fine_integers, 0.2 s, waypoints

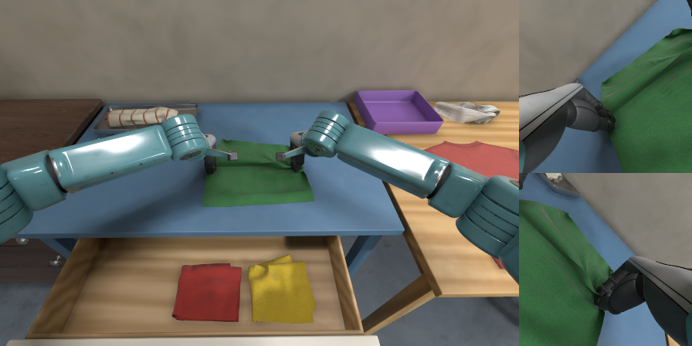R 657 -99 797, 3 1 -100, 99 10 3, 0, tips 15 34 125, 20 48 125, 5 49 126. L 641 130 801, 3 0 -100, -100 -8 -3, 0, tips 14 -43 125, 21 -49 125, 4 -46 125. Base. Head 0 47. Camera 186 0 1271, 68 0 -73, 0 -100 0
65722,-9930,79662,20989,23093,430,0,1515,3430,12468,2007,4842,12489,452,4925,12577,64139,12979,80112,-22895,21218,-399,0,1397,-4283,12539,2100,-4911,12526,438,-4609,12514,0,0,0,16,8215

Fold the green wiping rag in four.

65723,-9923,79652,20994,23079,428,0,1689,5176,11905,1954,3739,12000,468,4260,12275,64233,12987,80466,-22894,21216,-400,0,1623,-6126,11876,1962,-3720,12029,489,-4220,12306,-5,17,-1,16,8218
